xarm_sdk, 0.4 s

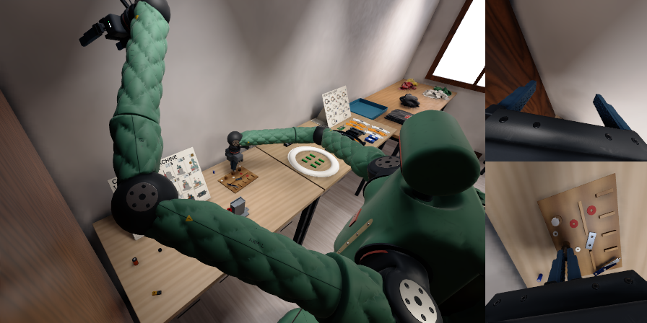R 804 -413 62, 1 0 -100, -94 34 0, 6. L 1009 75 789, 87 18 -47, 7 -97 -24, 110. Base. Camera 297 570 950, 33 -73 -60, -89 -46 6
right.set_servo_cartesian([803.8, -413.4, 62.1, -179.8, 0.2, -110.0])
right.set_gripper_position(47)
left.set_servo_cartesian([1008.8, 74.9, 789.3, -153.0, -58.5, -19.3])
left.set_gripper_position(850)
base.move(0.0, 0.0, 0.0)

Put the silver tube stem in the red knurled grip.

right.set_servo_cartesian([804.9, -411.2, 92.9, -179.8, 0.3, -110.0])
right.set_gripper_position(0)
left.set_servo_cartesian([1008.9, 74.8, 789.3, -153.1, -58.5, -19.2])
base.move(0.0, 0.2, 0.0)
